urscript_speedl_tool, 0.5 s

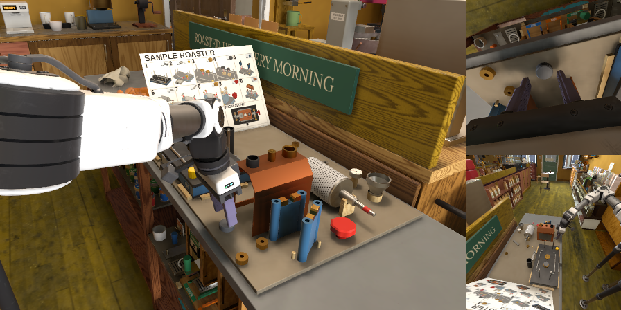R -7 440 593, 19 98 10, -49 1 87, 47. Base. Camera 494, 1 46 89, 100 -2 0

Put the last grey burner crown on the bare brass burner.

speedl(in_tool([0.000, 0.003, 0.044, 0.00, 0.00, -0.02]), a=5)
rq_move(147)
set_base([0.000, 0.000, 0.000])
